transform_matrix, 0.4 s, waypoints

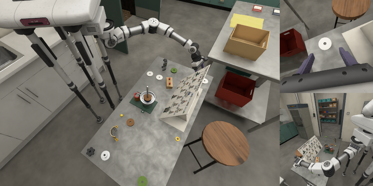R 961 -114 73, 41 -42 -81, -70 -71 2, 77. Base. Camera 477 -847 928, -3 54 -84, 100 -2 -5
matrix: 0.587 -0.700 0.407 0.961 -0.561 -0.714 -0.419 -0.114 0.584 0.018 -0.812 0.073; gripper: 0.077
base: 0.000 0.000 0.000

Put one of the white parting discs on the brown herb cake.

matrix: 0.657 -0.557 0.508 1.011 -0.432 -0.831 -0.351 -0.154 0.618 0.011 -0.786 0.048
